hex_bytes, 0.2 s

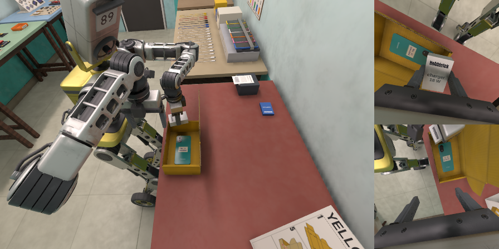R -152 429 367, 0 100 0, 100 0 -3, 89. L -86 602 545, 0 100 0, -21 0 98, 53. Base. Camera 731, -5 77 64, 100 7 0

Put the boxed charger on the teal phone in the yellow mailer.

8008008008008008002FC87265D8177F57FEA609AF800800800
